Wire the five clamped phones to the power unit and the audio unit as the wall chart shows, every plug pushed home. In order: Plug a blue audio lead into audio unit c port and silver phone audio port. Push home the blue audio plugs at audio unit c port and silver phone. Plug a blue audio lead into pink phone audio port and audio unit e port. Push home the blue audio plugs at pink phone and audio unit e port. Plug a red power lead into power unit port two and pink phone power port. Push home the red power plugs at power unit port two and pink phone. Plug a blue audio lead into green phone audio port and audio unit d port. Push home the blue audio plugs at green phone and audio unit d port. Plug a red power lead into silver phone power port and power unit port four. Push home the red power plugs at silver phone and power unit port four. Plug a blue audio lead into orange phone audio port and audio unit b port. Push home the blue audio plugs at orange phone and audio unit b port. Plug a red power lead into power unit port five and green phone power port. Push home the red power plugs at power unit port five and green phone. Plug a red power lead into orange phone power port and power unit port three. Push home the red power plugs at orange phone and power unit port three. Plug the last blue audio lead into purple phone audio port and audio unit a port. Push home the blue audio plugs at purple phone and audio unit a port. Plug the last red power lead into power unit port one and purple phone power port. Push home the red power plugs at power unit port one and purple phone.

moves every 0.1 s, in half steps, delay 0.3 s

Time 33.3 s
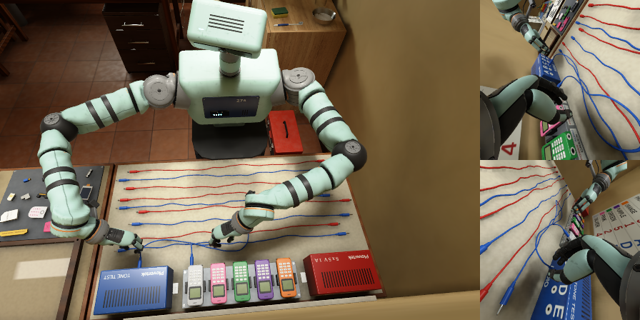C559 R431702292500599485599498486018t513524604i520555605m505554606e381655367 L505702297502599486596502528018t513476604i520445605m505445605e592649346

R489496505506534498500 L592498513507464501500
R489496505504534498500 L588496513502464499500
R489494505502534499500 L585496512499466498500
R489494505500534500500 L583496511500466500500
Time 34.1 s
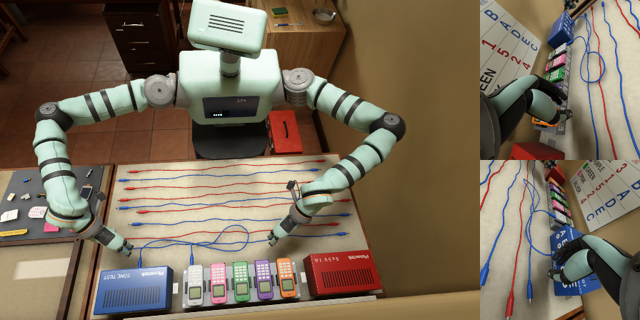C559 R425702293499600497579499439018t513524604i520555605m505554606e377649374 L546701302501600497569501572018t513476604i520445605m505445605e619642367

R491496504499534498500 L581496511500466500500
R489496505500534500500 L581496511501464502500
R489496505500536500500 L581498511500464500500
R491496504500536500500 L583496511502466499500
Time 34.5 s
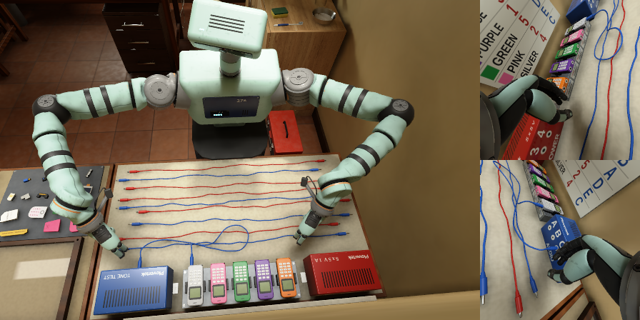C559 R423702293500600498560498420018t513524604i520555605m505554606e376646378 L564701304502600497547502588018t513476604i520445605m505445605e626640378

R488496503502534499500 L581496511503466501500
R488498503502534499500 L581498511501464502500
R491504504502536499500 L580502510500464500500
R491510504502534499500 L576508509502468499500e506492524
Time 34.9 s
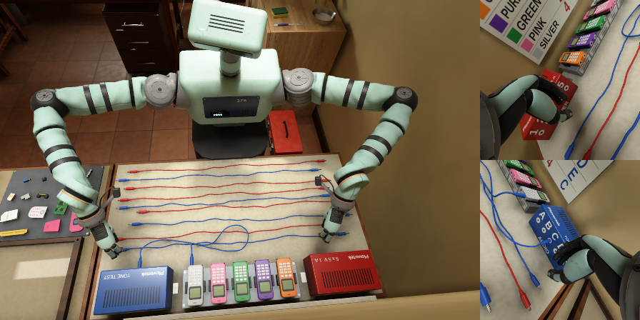C559 R420701294499600498536498407018t513524604i520555605m505554606e375644379 L583701306501600499522501598018t513476604i520445605m505445605e631639388

R493524503501524497500e504502490 L553524508503478501500
R494534502501514497500e503508488 L528534505500488500500
R496522502500506500500 L512524503499494498500
L501506502500498500500
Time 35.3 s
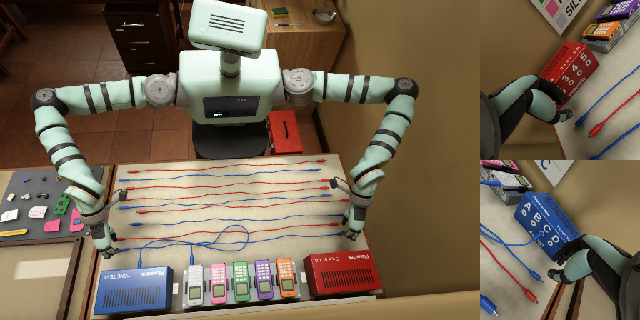C559 R418704294500600500512500401018t513524604i520555605m505554606e376644379 L600703308500600500497500600018t513476604i520445605m505445605e633638394

hold
hold
hold
hold
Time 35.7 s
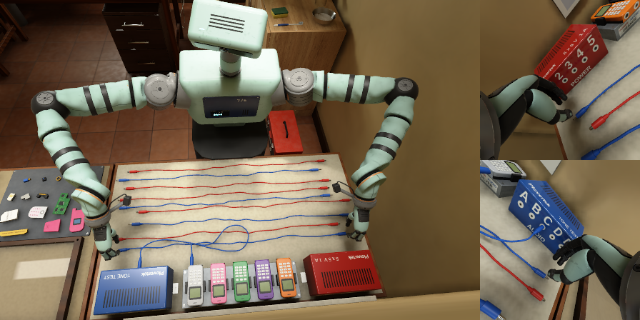C559 R417708294501600500508500400018t513524604i520555605m505554606e376645378 L602708308500600500493500600018t513476604i520445605m505445605e633639394

L498498501
hold
R499496503 L498496501
hold
hold
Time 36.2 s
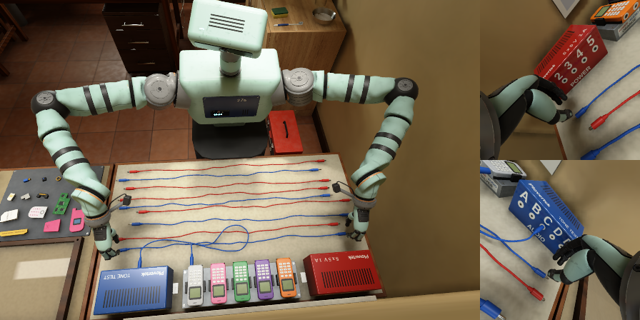C559 R417708294500600500508500400018t513524604i520555605m505554606e376645378 L602708308500600500493500600018t513476604i520445605m505445605e633639394

hold
R501520502500496500500 L499518503
R501542502500490500500 L500540504500498500500
R501548502501488502500 L499550503
R501548502501488502500 L499548503498498501500
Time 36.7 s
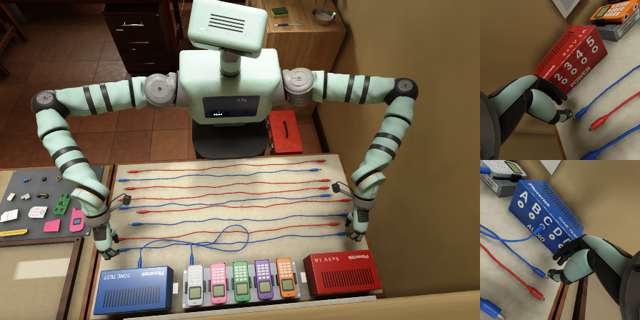C559 R417708294500600500508500400018t513524604i520555605m505554606e376646378 L601708308500600500493500600018t513476604i520445605m505445605e633640393

R501538502 L502538504
R501526502 L500528504
R499512503 L499512503
L501502502
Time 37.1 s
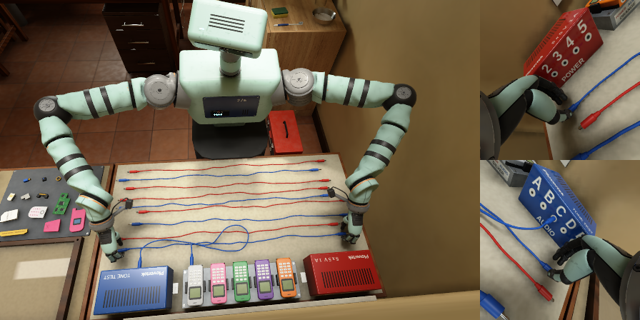C559 R417720294500600501517501401018t513524604i520555605m505554606e376650376 L601719308500600500491500600018t513476604i520445605m505445605e633644390

hold
hold
R501500502t500501500i500498500m500497500 L500498500t500498500i500503500m500502500
Rt500504500i500496500m500495500 Lt500496500i500505500m500504500
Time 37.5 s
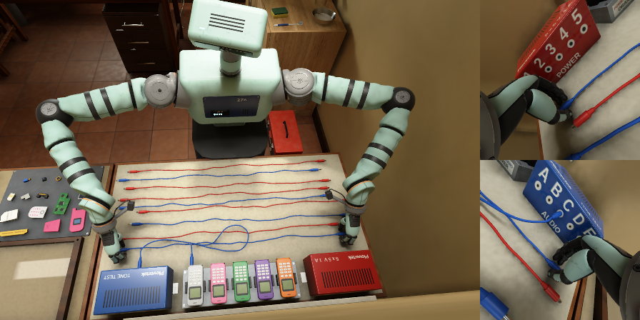C559 R417722294500600500517500401018t513524604i520555605m505555605e376651375 L601722308500600499491501600018t513476604i520446605m505445605e633645390

Rm500495500 Li500505500m500504500
R499498503i500495500m500495500 Lt500496500i500506500m500504500
Rt500505500i500495500m500495500 Lt500496500i500506499m500504500
Ri500495500m500495500 Li500507499m500504500
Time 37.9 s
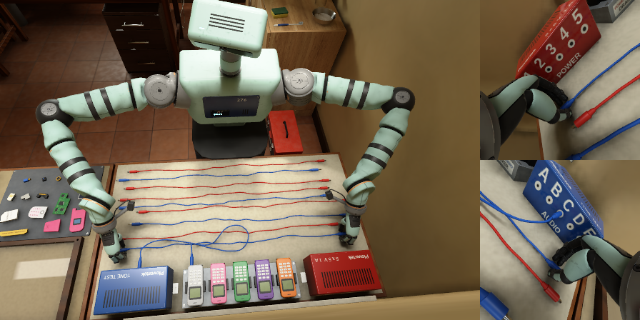C559 R417722294500600500517500401013t513526604i520552605m505551605e376651376 L602722308500600499491501600012t513473604i520448606m505448605e632645390

Rt500499500i499495500m500499500 Lt500501500i499502499m500505500
Rt500504499i499499500m500498499 Lt500496499i499503499m500501499
Rt501511496i499497498m500496497 Lt501490497i498505498m500503498
Rt501517494i498494497m499493496 Lt501483494i498508497m499505497
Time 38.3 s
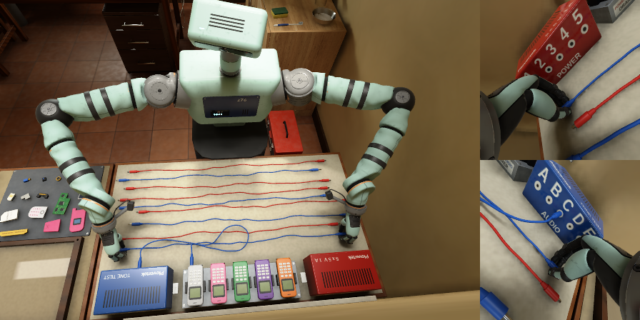C559 R417722294500600500516500401008t513527605i521548606m506547606e376651376 L601722308500600499491501600007t513472605i521452606m505452605e633645390

Rt501517494i498493497m499493496 Lm499506497
Rm499492497 Li498509497m499507497
R501494502i499492497 L501494502
R501476502 L501472502
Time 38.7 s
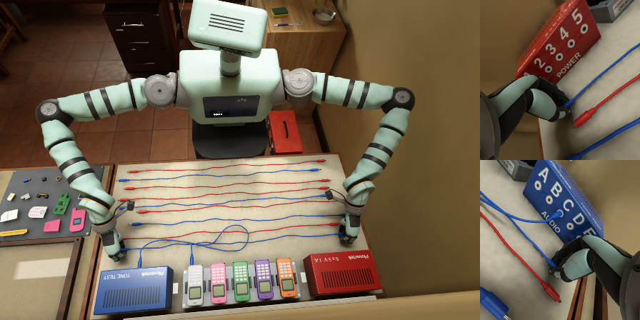C559 R417722294500600500517500401006t513529604i520548605m505547605e376651376 L601722308500600499491501600005t513470604i520453605m505452605e633645390

R500452500500498500500t501515495 L498446501m500506497
R499436503500496500500 L493430503500502500500
R500432504500492500500 L480430504500508500500
R500446504500482500500 L454450500500520500500
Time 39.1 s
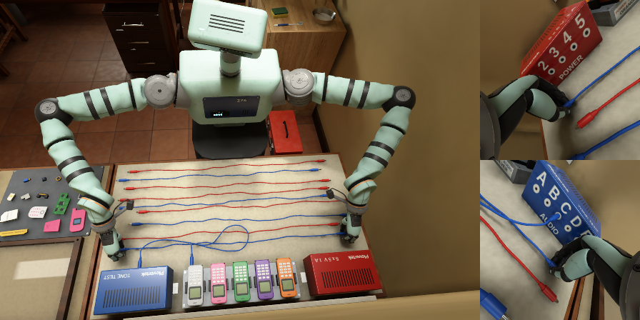C559 R417717294500600500517501401005t513529604i520548605m505547605e376649377 L601716308500600499491501600005t513471604i520453606m505452605e633643392

R501466502500472500500 L429472496500530500500
R500482500499468498500 L417486494502534499500
R500492500499468498500 L413494495500534500500
R501496502500468500500 L413496495500534500500e480502454
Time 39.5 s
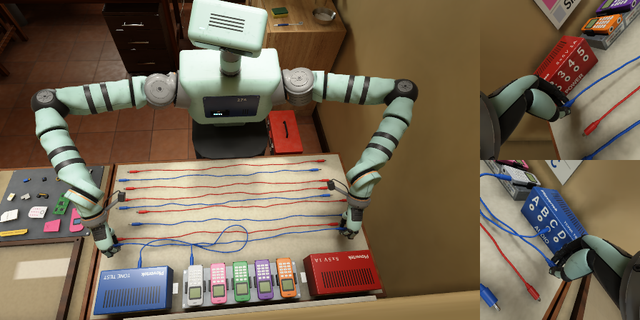C559 R417706295499600500530500405005t513529604i520548605m505547606e375644379 L592705308500600499505501600005t512471604i520453606m505452605e632640391

R502496506500466500500 L414496497500536500500
R500496506500466500500 L414496497499536503500
R500498504500468500500 L416498497501536502500
R501496502500468500500 L416498497500536500500
